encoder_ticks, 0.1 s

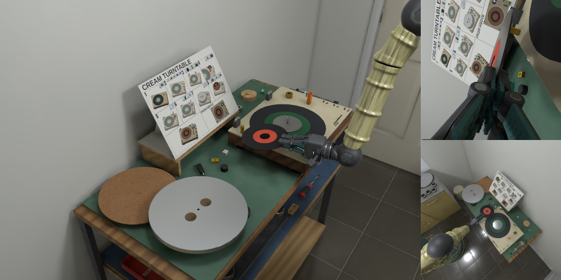R joints 122 12 12 118 -6 78 73, 833 -170 165, 99 8 -10, -9 -2 -100, 1. Torso joints 718. Base. Camera 414 934 1042, 45 -66 -60, -83 -55 -1
3433,2181,2187,3392,1975,2936,2881,1,718,0,0,2048

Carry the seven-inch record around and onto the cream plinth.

3452,2216,2148,3441,1952,2968,2890,0,718,0,0,2048
